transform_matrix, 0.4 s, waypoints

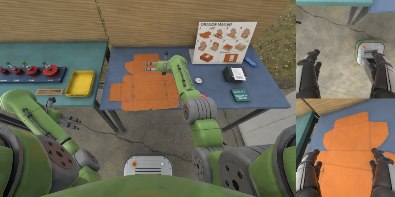R 723 -53 891, 56 41 -72, 19 -91 -37, 126, tips 18 -74 147, 18 74 147, -18 74 147, -18 -74 147. L 300 437 929, 0 0 -100, 0 -100 0, 126, tips 18 74 147, 18 -74 147, -18 -74 147, -18 74 147. Base. Head 0 60. Camera 100 1 1550, 50 0 -87, 0 -100 0
right matrix: 0.811 0.186 0.555 0.723 -0.074 -0.909 0.411 -0.053 0.581 -0.374 -0.723 0.891; gripper: 0.126; thumb: 0.018 -0.074 0.147; index: 0.018 0.074 0.147; middle: -0.018 0.074 0.147; ring: -0.018 -0.074 0.147
left matrix: 1.000 0.000 -0.001 0.300 0.000 -1.000 0.000 0.437 -0.001 0.000 -1.000 0.929; gripper: 0.126; thumb: 0.018 0.074 0.147; index: 0.018 -0.074 0.147; middle: -0.018 -0.074 0.147; ring: -0.018 0.074 0.147
base: 0.000 0.000 0.000
head: 0.000 1.048

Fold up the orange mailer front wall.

right matrix: 0.870 0.102 0.482 0.727 0.020 -0.985 0.172 -0.133 0.493 -0.139 -0.859 0.879
left matrix: 1.000 0.000 -0.001 0.300 0.000 -1.000 0.001 0.437 -0.001 -0.001 -1.000 0.929
head: 0.002 1.047
